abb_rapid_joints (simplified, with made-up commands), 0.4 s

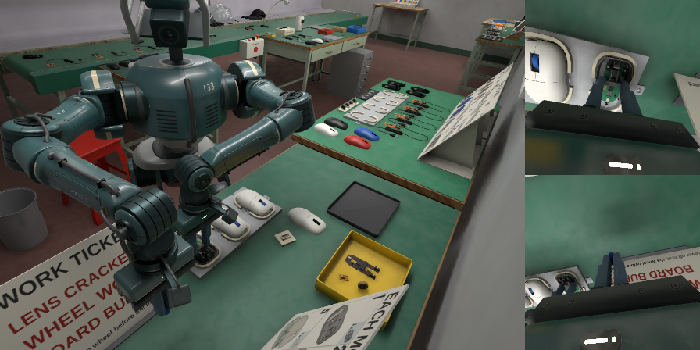R joints 102 23 -103 56 104 -91 8, 599 -194 105, -2 -1 -100, 41 -91 0, 6. L joints 100 -1 -104 79 -77 78 -78, 435 -80 38, 0 0 -100, 40 -91 0, 29. Torso joints 257. Base. Camera 931 -212 601, -71 41 -57, 46 89 7
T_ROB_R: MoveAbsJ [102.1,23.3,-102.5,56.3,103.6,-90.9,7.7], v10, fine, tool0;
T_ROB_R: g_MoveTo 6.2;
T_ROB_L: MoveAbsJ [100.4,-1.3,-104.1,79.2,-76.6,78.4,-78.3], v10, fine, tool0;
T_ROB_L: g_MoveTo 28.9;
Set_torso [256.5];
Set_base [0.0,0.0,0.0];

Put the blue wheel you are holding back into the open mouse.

T_ROB_R: MoveAbsJ [102.1,23.2,-102.5,56.3,103.6,-90.9,7.7], v10, fine, tool0;
T_ROB_R: g_MoveTo 6.0;
T_ROB_L: MoveAbsJ [100.5,-0.6,-104.2,80.3,-77.0,78.1,-77.9], v20, fine, tool0;
T_ROB_L: g_MoveTo 17.9;
Set_base [0.0,-0.1,0.0];
